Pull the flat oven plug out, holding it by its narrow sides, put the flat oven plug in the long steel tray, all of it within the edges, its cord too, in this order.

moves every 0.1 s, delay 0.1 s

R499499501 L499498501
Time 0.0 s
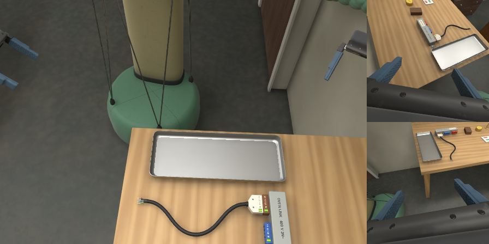C556 R398667396578560480488483402110e314692510 L598666379458568439421506561109e608680526

R499500502 L499500501
R499505502e502506497 L499504501e501505497
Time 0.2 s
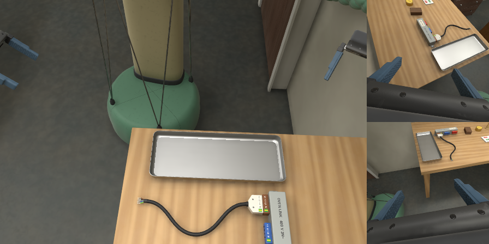C556 R398667396578560480488483402110e314692510 L598666379458568439421506561109e608680526

R499511501e502513497 L500510502e501512497
R500516501e501519496 L500516502e501518497
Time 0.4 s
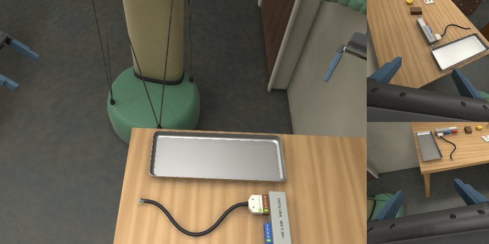C556 R398669396578560480488483402110e314693511 L598668379458568439421506561109e608681527

R500520501e501521498 L499520501e500521497
R499526501e502523500 L499525501e499523498
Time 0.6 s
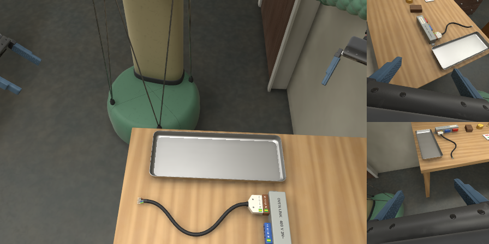C556 R399673396578560480488483402110e314697510 L598672379458568439421506561109e608685527

R499523501e502522499 L499522501e500521498
R499521502e501521498 L499520501e500520498
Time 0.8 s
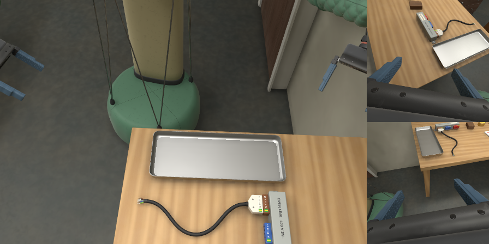C556 R398679396578560480488483402110e314702511 L598678379458568440421506561109e608690527

R499519502e501520497 L499518501e501520497
R499518501e501520497 L499518502e501520497
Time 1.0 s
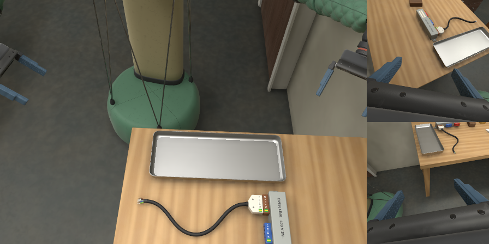C556 R398683396578560480488483402110e314706511 L598683379458568439421506561109e608694527

R499519501e502521497 L499518501e501520497
R499521501e502522498 L500520501e501521497
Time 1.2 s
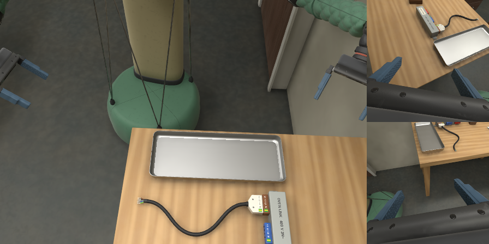C556 R398687396578560480488483402110e314711511 L598687379458568439421506561109e608699527

R499518501e501521497 L500517501e501520497
R500517501e501520496 L499517502e501520497
